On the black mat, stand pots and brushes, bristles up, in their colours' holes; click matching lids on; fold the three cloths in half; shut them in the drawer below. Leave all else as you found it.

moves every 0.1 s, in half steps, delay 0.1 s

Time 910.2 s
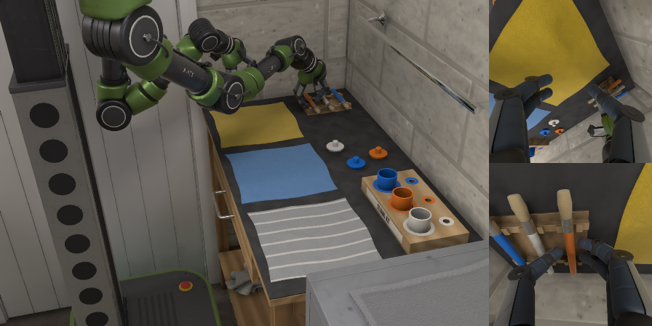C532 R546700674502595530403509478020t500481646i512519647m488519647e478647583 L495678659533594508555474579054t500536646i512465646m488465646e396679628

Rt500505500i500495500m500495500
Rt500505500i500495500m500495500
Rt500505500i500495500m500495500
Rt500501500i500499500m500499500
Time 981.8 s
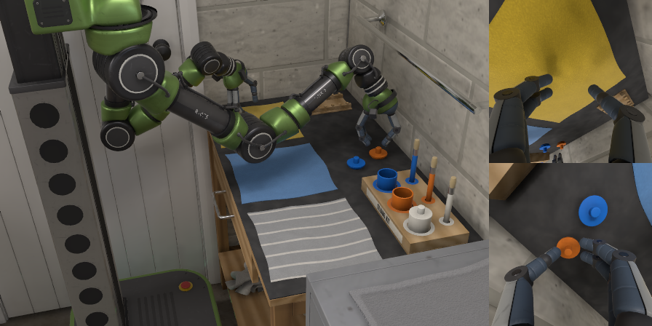C532 R583693593499600499406500533028t500477645i512522646m488522646e497667559 L495695658533594508555474579054t500536646i512465646m488465646e396696628

R507526505
R502520501
hold
hold
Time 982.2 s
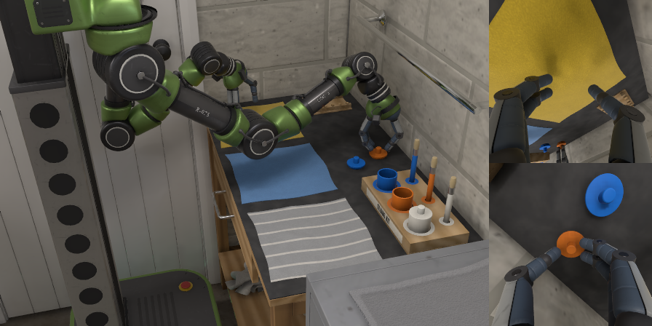C532 R586699596500600499406500533028t500477645i512522646m488522646e497666559 L495695658533594508555474579054t500536646i512465646m488465646e396696628

R499500497
hold
hold
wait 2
R499498497
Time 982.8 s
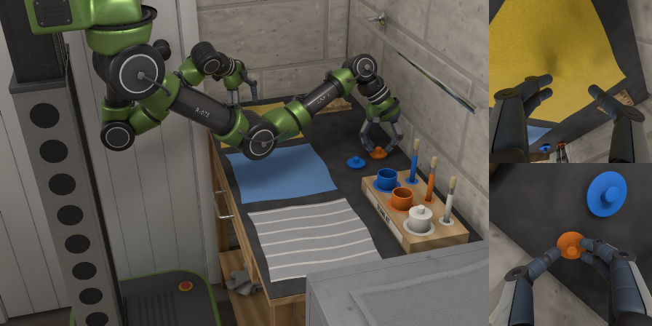C532 R586700596500600500406500533028t500477645i512522646m488522646e497666559 L495695658533594508555474579054t500536646i512465646m488465646e396696628

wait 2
R500500496t500504500i500495500m500496500
R500504496
Rm500495500
Rt500504500i500495500m500495500
Ri500495500
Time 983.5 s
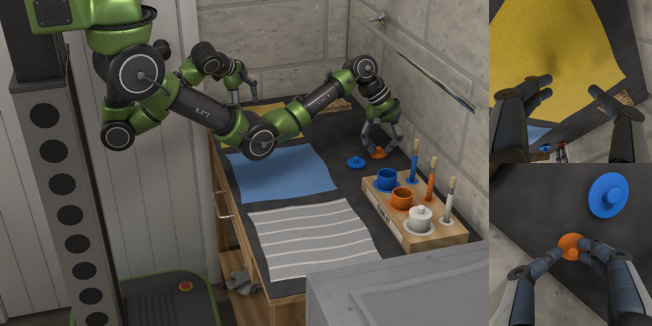C532 R586700596500600500406500533020t500480645i512517646m488518646e497666559 L495695658533594508555474579054t500536646i512465646m488465646e396696628

Rt500504500m500495500
R499500497t500504500i500495500m500495500
Ri500495500m500495500
Rt500504500i500495500m500495500
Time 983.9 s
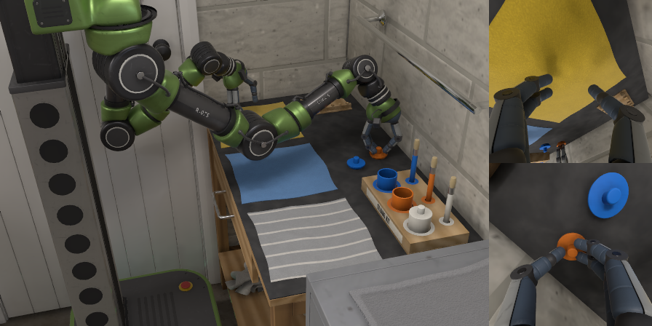C532 R586700596500600500406500533012t500484645i512513646m488514646e497666559 L495695658533594508555474579054t500536646i512465646m488465646e396696628

Rt500504501i500499500m500495500
Rt500501501m500501500
Rt500502499i500497499m500497499
Rt500504497i500493497m500495497
Rt500504497m500494497
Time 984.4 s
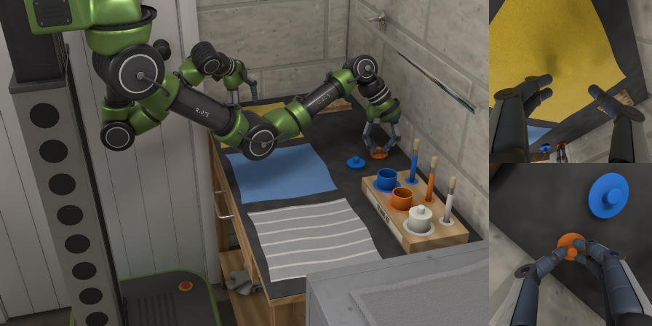C532 R586700595500600500406500533007t500487645i512511647m488512647e497666559 L495695658533594508555474579054t500536646i512465646m488465646e396696628

Rt500505498m500493498
Ri500495499m500495499
hold
Rt500506498
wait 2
R493480495
R487458490500502500500
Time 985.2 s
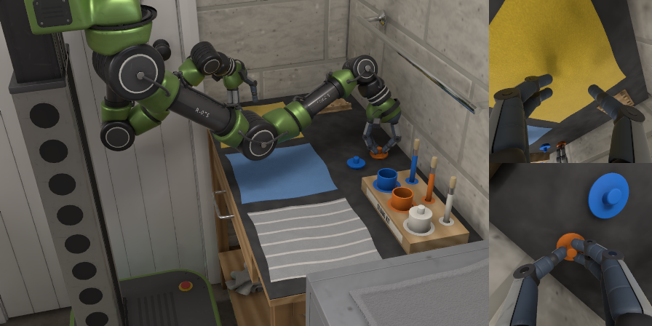C532 R586700595500600500406500533005t500487645i512509647m488510646e497666559 L495695658533594508555474579054t500536646i512465646m488465646e396696628

R472438473501506498500
R459430454501510498500
R450432433500516500500
R449438420502518501500
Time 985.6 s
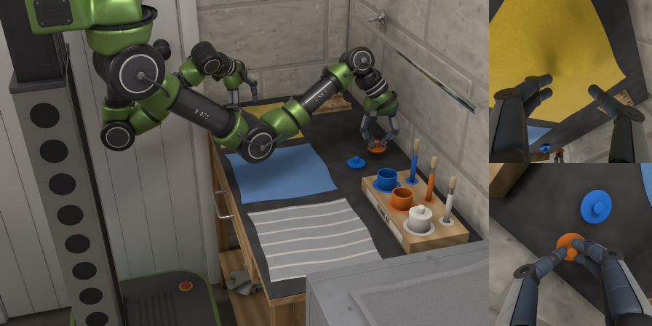C532 R581690590501600500407501536005t500487645i512510647m488511647e495669557 L495695658533594508555474579054t500536646i512465646m488465646e396696628

R459448407501522503500
R472458397499526502500
R481464390499528502500
R486466390499528502500
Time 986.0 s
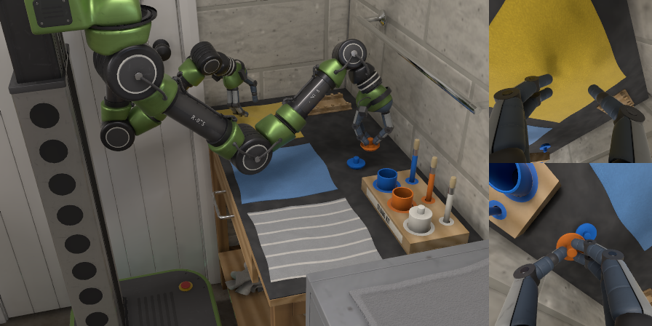C532 R575682575501600500413500549005t500487645i512510647m488511647e494673550 L495695658533594508555474579054t500536646i512465646m488465646e396696628

R495472389499524502500
R504480387499518502500
R518488386
R528496388
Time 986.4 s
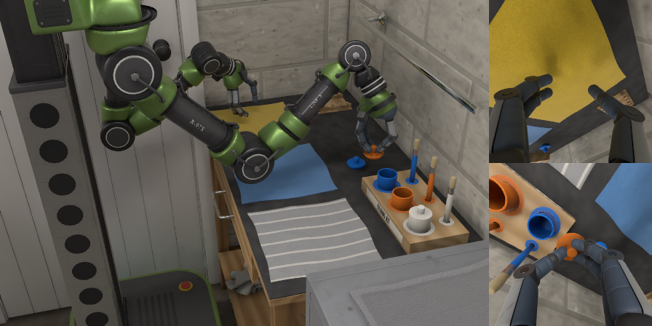C532 R574678558500600501419500559005t500487645i512510647m488511647e495674545 L495695658533594508555474579054t500536646i512465646m488465646e396696628

R533498390
R534500393
R531504400
R528510412
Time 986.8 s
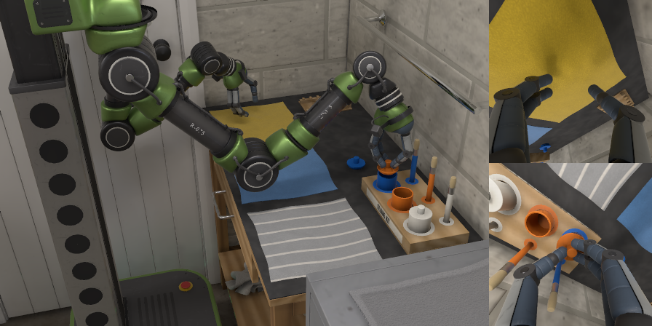C532 R581678537499600501420499560005t500487645i512510647m488511647e499673534 L495695658533594508555474579054t500536646i512465646m488465646e396696628

R524518434
R517522455
R510516476
hold
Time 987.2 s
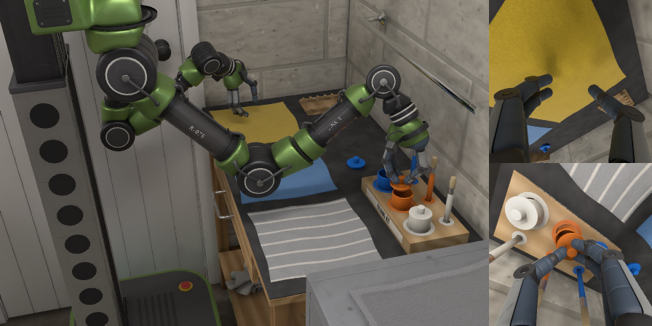C532 R584680527499600501420499560005t500487645i512510647m488511647e500673530 L495695658533594508555474579054t500536646i512465646m488465646e396696628

hold
R498498499499500497500
hold
hold
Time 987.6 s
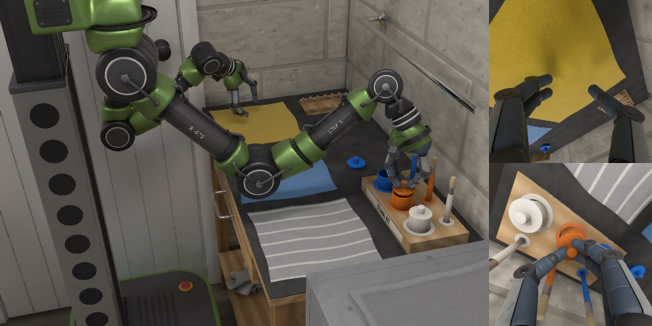C532 R585681525500600500420500560005t500487645i512510647m488511647e500673529 L495695658533594508555474579054t500536646i512465646m488465646e396696628

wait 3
R497500501
hold
hold
R497498501
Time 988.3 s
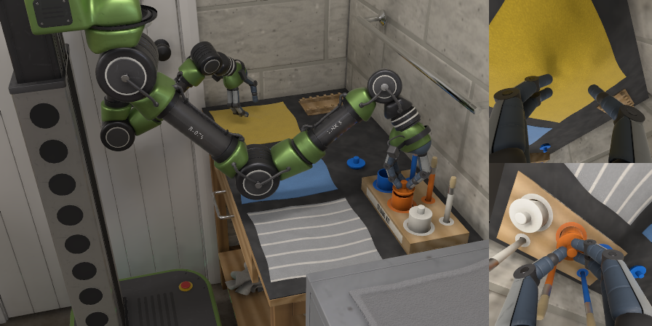C532 R585682525500600500420500560005t500487645i512510647m488511647e499674529 L495695658533594508555474579054t500536646i512465646m488465646e396696628

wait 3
R499500502
R499502502
R499504502
R497506501
R497506501
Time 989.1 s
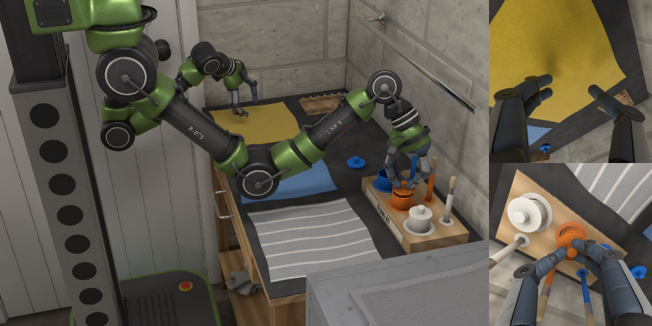C532 R585682526500600500420500560005t500487645i512510647m488511647e499674529 L495695658533594508555474579054t500536646i512465646m488465646e396696628

R498506499
R498506499
R498506499
R498506499
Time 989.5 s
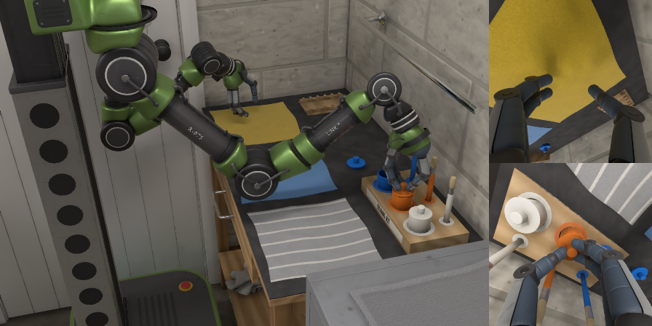C532 R585684526500600500420500560005t500487645i512510647m488511647e498674529 L495695658533594508555474579054t500536646i512465646m488465646e396696628

R497504501
R497502501
hold
hold
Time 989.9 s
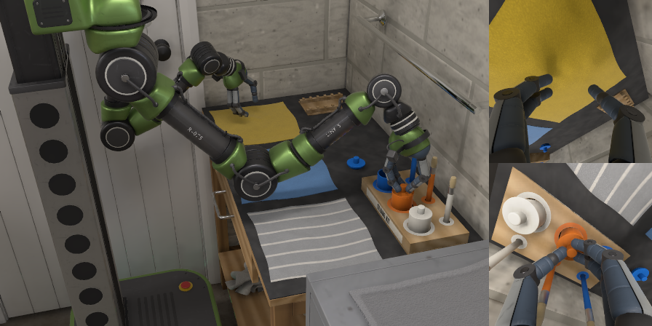C532 R585684526501600500420500560005t500487645i512509647m488510647e498675529 L495695658533594508555474579054t500536646i512465646m488465646e396696628

R498504499
R498510499
R498516499
R498518499
R498518499
R498520499
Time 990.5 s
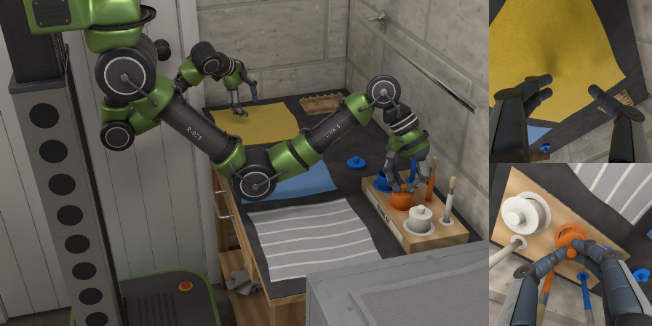C532 R585685526501600500420501560005t500487645i512509646m488510646e498675529 L494695658533594508555474579054t500536646i512465646m488465646e396696628

hold
R498522499
hold
hold
R498524499
hold
R498522499501500503500
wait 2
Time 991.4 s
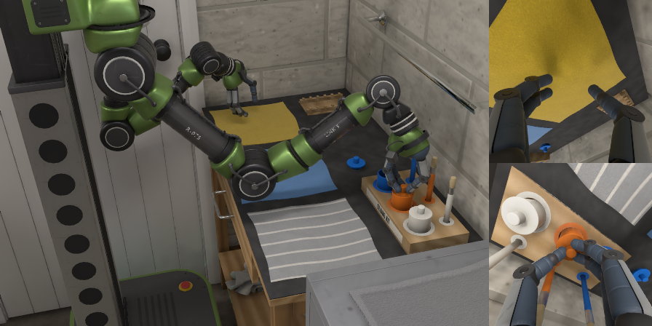C532 R585685526501600500420501560005t500487645i512509646m488510646e498675529 L494695658533594508555474579054t500536646i512465646m488465646e396696628

hold
R498516499
R498510499
R498502499
R498496499
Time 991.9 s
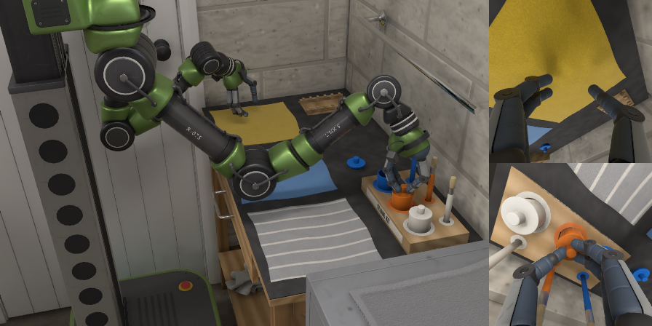C532 R585685526500600500420500560005t500487645i512509646m488510646e498675529 L495695658533594508555474579054t500536646i512465646m488465646e397696628

R498492499
R497486501
R497484501
R497486501i500494498m500494498
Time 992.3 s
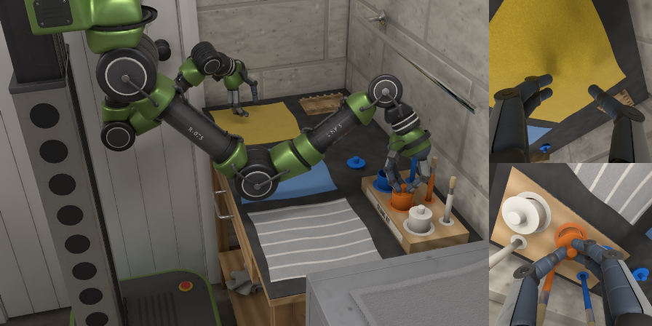C532 R585684526500600500420500560005t500488645i512510647m488511647e499674529 L495695658533594508555474579054t500536646i512465646m488465646e396696628

hold
R498496499
hold
hold
R498502499
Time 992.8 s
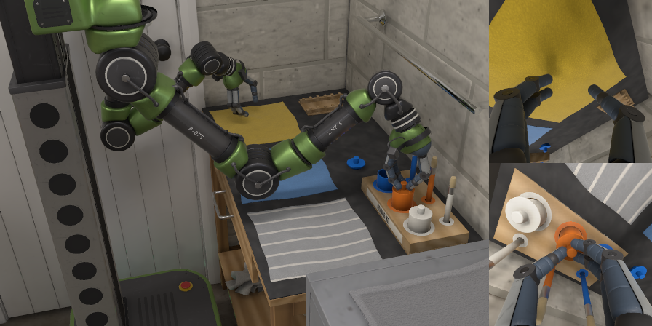C532 R585683526500600500420500560005t500487645i512509647m488510647e499674529 L495695658533594508555474579054t500536646i512465646m488465646e396696628

R498506499
R497510501
R497508501
hold
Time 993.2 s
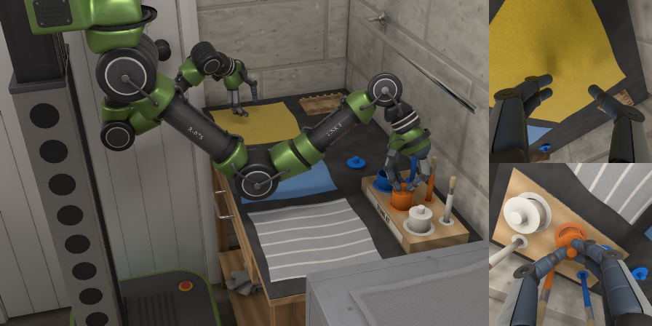C532 R585684526500600500420500560005t500487645i512509647m488510647e498674529 L495695658533594508555474579054t500536646i512465646m488465646e396696628

hold
hold
Rt500504499i500496498m500496498
Rt500501499i500499499m500499499
R498498499t500499500i500501500m500501500
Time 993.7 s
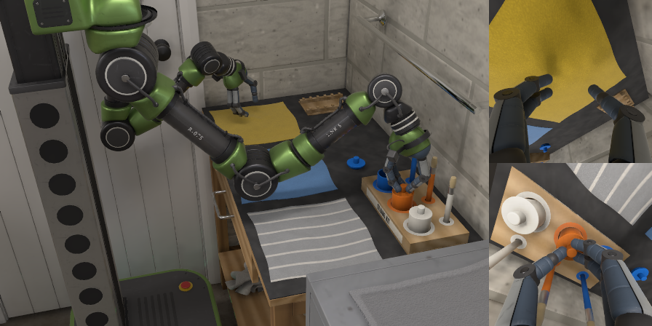C532 R585684526500600500420500560005t500487645i512509647m488510647e498674529 L495695658533594508555474579054t500536646i512465646m488465646e396696628

Rt500498500i500502500m500502500
Rt500497500i500503500m500503500
Rt500496500i500505500m500505500
Rt500492500i500513500m500512500
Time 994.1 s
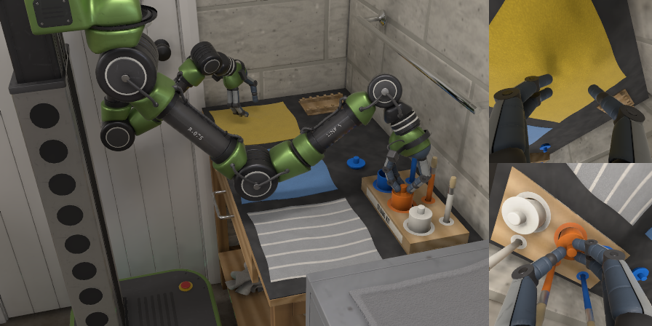C532 R585684526500600500420500560012t500484645i512512647m488513647e498674529 L495695658533594508555474579054t500536646i512465646m488465646e396696628

Ri500511500m500509500
Ri500507500
hold
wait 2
R496478500
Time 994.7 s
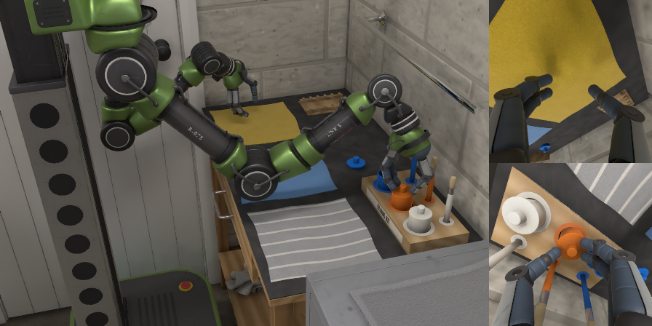C532 R585684526500600500420500560028t500477645i512522647m488522647e498674529 L495695658533594508555474579054t500536646i512465646m488465646e396696628

R494456504
R486448529
R476456557
R468474586500498500500
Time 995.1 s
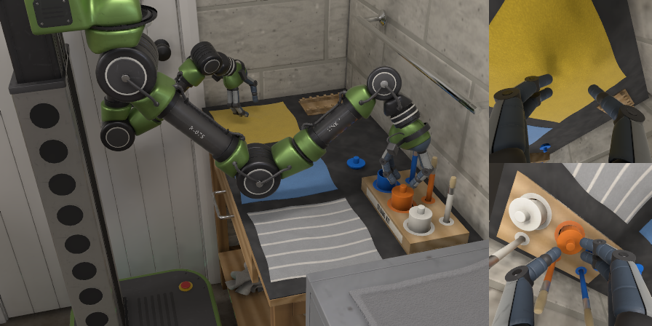C532 R584678528500600500420500560028t500477645i512522647m488522647e500673531 L495695658533594508555474579054t500536646i512465646m488465646e396696628

R465490604
R463502613500496500500
R463508614
R463510613499496502500
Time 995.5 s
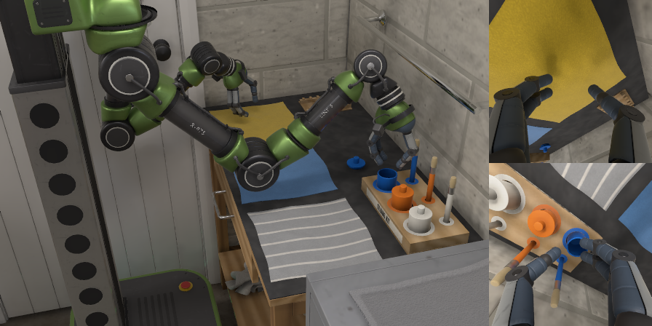C532 R579676543501600500420500559028t500477645i512522647m488522647e498673538 L495695658533594508555474579054t500536646i512465646m488465646e396696628

R463514613
R467526610
R469542604
R471554600
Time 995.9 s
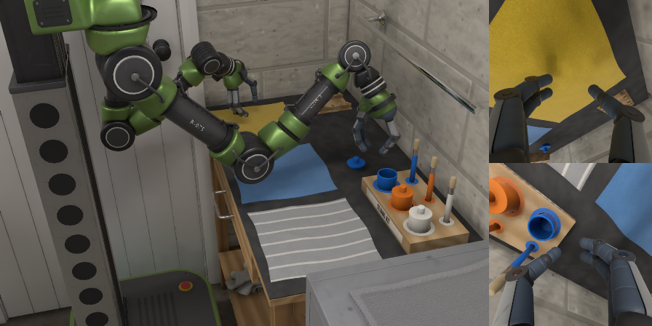C532 R573679563500600500419500558028t500477645i512522647m488522647e494674547 L495695658533594508555474579054t500536646i512465646m488465646e396696628

R474562593
R480568578
R486570559
R493560536
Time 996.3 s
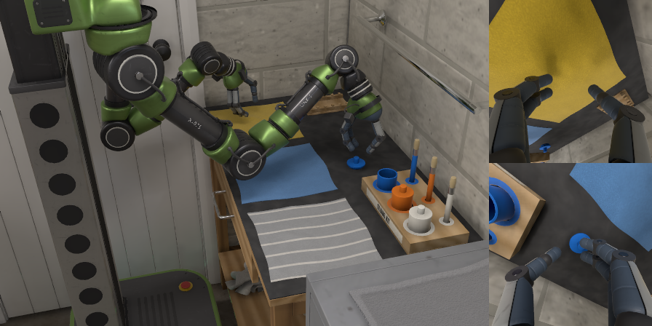C532 R569689579500600500419500558028t500477645i512522647m488522647e489676553 L495695658533594508555474579054t500536646i512465646m488465646e396696628

R497544516
R498530506
R497520501
hold
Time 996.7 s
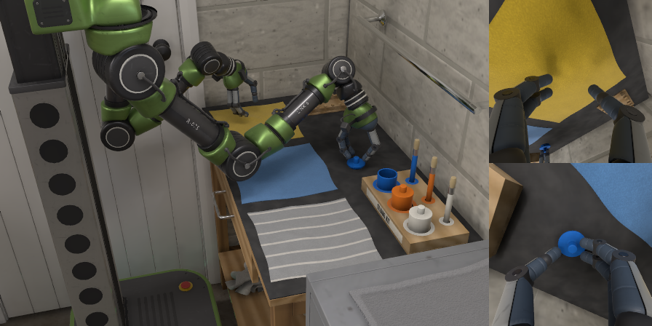C532 R568699584500600500419500558028t500477645i512522647m488522647e486678553 L495695658533594508555474579054t500536646i512465646m488465646e396696628

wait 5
R499498497
hold
hold
R499502497t500504500i500495500m500495500
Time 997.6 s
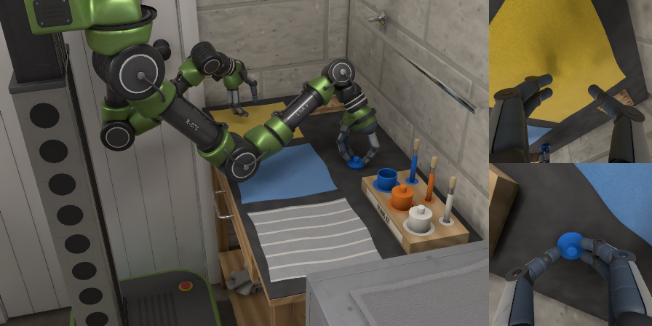C532 R568700584500600500419500558028t500477645i512522647m488522647e486678553 L495695658533594508555474579054t500536646i512465646m488465646e396696628

R500504496
Rt500504500i500495500m500495500
R499502497t500504500i500494500m500495500
Rt500504500m500495500
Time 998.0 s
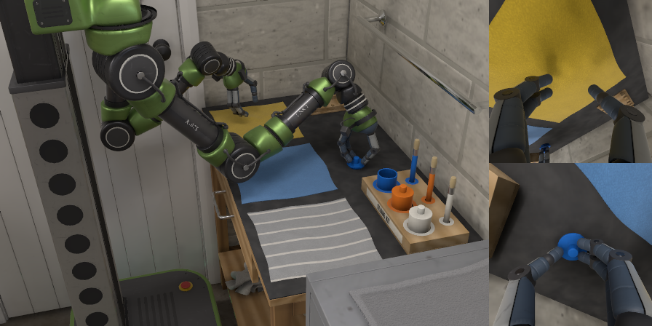C532 R569700583500600500419500558018t500481645i512517647m488517647e486678553 L495695658533594508555474579054t500536646i512465646m488465646e396696628

Rt500504500i500494500m500495500
Rt500504501i500494500m500495500
Rt500504501i500494500m500495500
Rt500505500i500494500m500495500
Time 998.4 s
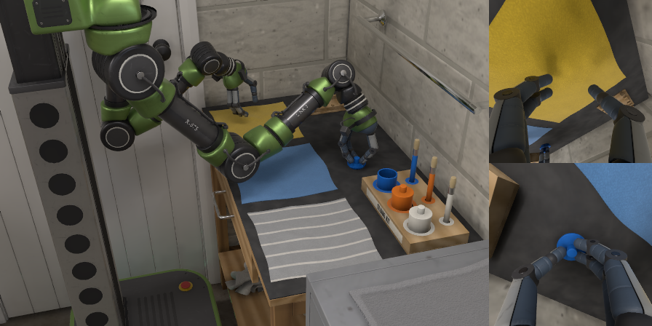C532 R569700583500600500419500558009t500486646i512512647m488512647e486678553 L495695658533594508555474579054t500536646i512465646m488465646e396696628

Rt500506500i500497500m500499500
Rt500502499i500498499m500498499
Rt500504498i500495498m500495498
Rt500507497i500492497m500492497
Rt500507497i500493497
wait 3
R499482497
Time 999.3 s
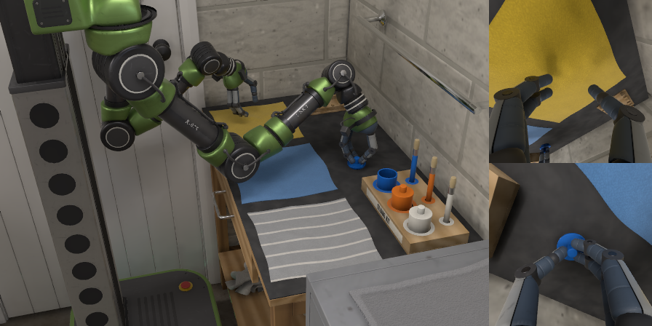C532 R569700583500600500419500558005t500488646i512509647m488511647e486678553 L495695658533594508555474579054t500536646i512465646m488465646e396696628

R498458495
R503430484
R507416468
R514418445500502500500
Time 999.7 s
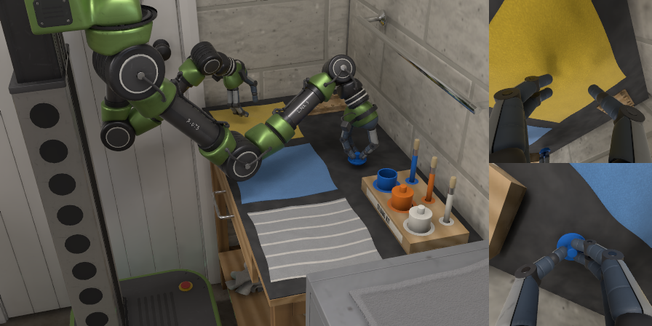C532 R569693582500600500419500558005t500488646i512509647m488511647e489676553 L495695658533594508555474579054t500536646i512465646m488465646e396696628

R520426426
R523438414500504500500
R525444409
R528462403
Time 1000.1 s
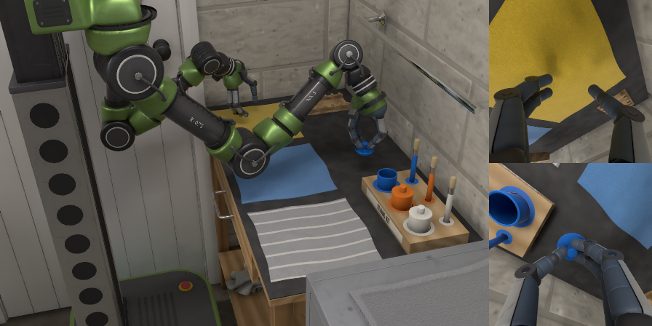C532 R573681570500600500419500559005t500488646i512509647m488511647e494673549 L495695658533594508555474579054t500536646i512465646m488465646e396696628

R531480400498502499500
R532496405
R529506417
R520516437
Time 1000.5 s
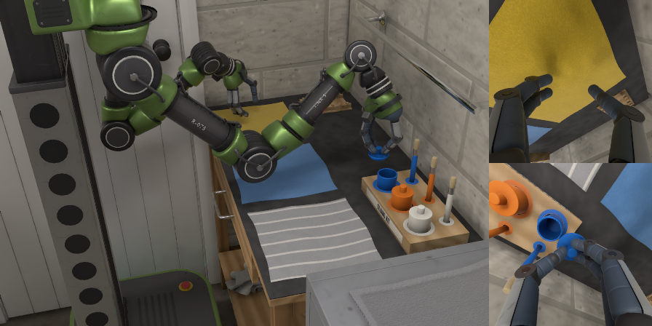C532 R578678554500600500420500560005t500488646i512509647m488511647e498673542 L495695658533594508555474579054t500536646i512465646m488465646e396696628

R514522456
R507518477
hold
hold
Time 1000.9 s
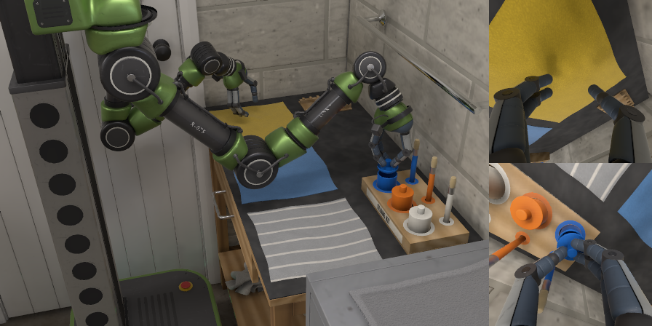C532 R581681547500600500420500560005t500488646i512509647m488511647e498673539 L495695658533594508555474579054t500536646i512465646m488465646e396696628

R498500499
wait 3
R498500499
R497502501
R497504501
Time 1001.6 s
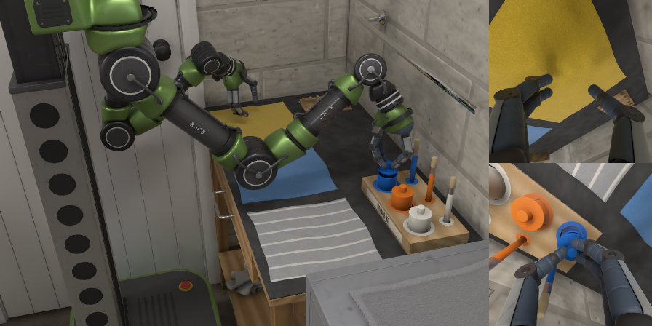C532 R581681546500600499420501560005t500488645i512509647m488511647e497674539 L495695658533594508555474579054t500536646i512465646m488465646e396696628

R497506501
R498508499
R498510499
R498510499
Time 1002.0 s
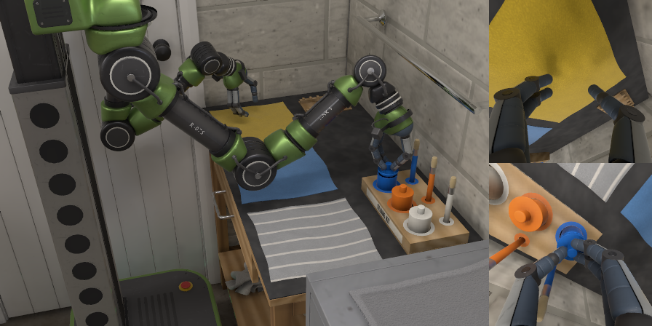C532 R581682546500600499420501560005t500488646i512509647m488511647e497674539 L495695658533594508555474579054t500536646i512465646m488465646e396696628

R498508499
R498508499
R498506499
hold
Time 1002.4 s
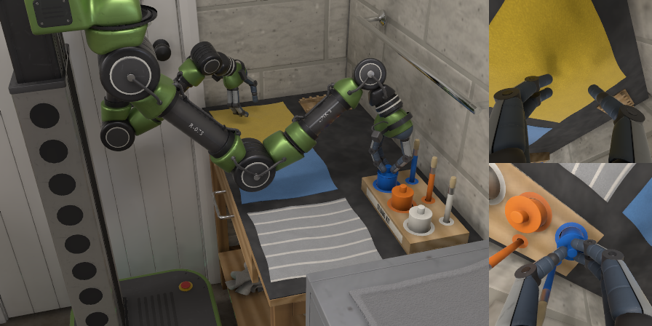C532 R581684546500600499420501560005t500488645i512509647m488511647e496675539 L495695658533594508555474579054t500536646i512465646m488465646e396696628

hold
R498506499
R498512499
R498516499
R498518499
R498520499i500496499
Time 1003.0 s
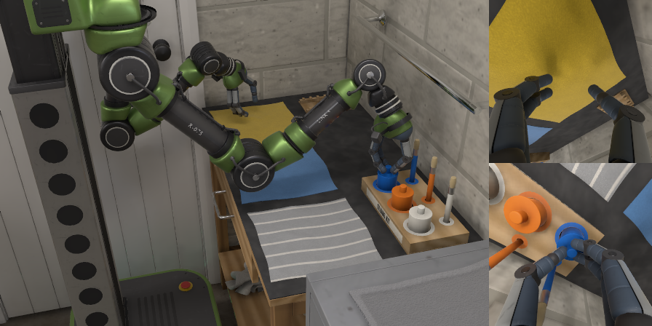C532 R581685546501600500420501560005t500488645i512509646m488511647e496675539 L494695658533594508555474579054t500536646i512465646m488465646e396696628

R498520499
hold
R498522499i500495498
hold
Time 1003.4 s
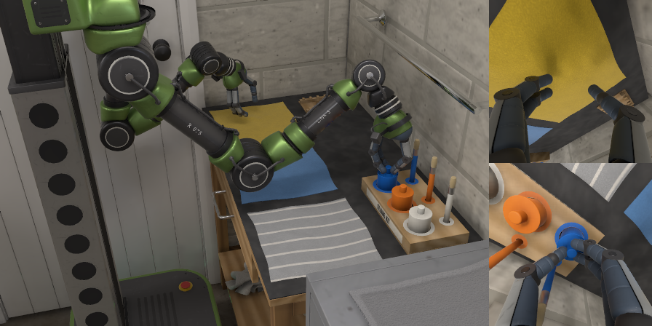C532 R581685546501600499420501560005t500488645i512509646m488510646e496675539 L494695658533594508555474579054t500536646i512465646m488465646e396696628

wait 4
R498524499
hold
hold
R498516499
R498510499
R498502499
R498496499
R496492498
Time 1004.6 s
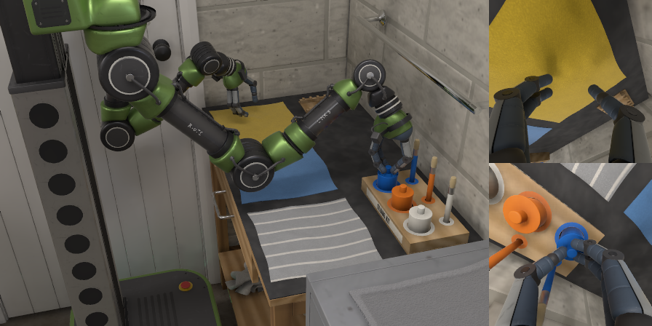C532 R581685546501600499420501560005t500488645i512509646m488511646e496675539 L495695658533594508555474579054t500536646i512465646m488465646e397696628

R496488498
R496484498
R498486499
hold
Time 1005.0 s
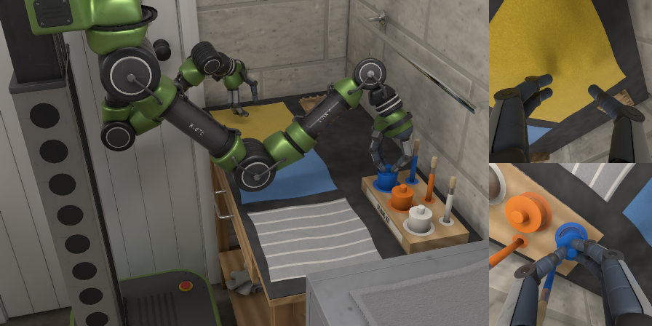C532 R581683546500600499420501560005t500488645i512509646m488511647e496674539 L495695658533594508555474579054t500536646i512465646m488465646e396696628

hold
hold
R498502499
R498506499
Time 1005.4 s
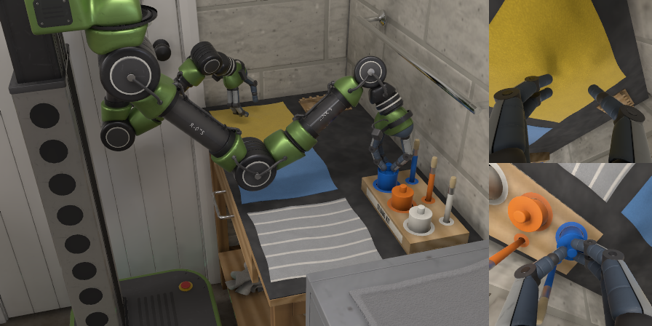C532 R581683546500600499420501560005t500488645i512509646m488511647e497674539 L495695658533594508555474579054t500536646i512465646m488465646e396696628

R497508501
R497508501
hold
R498502499
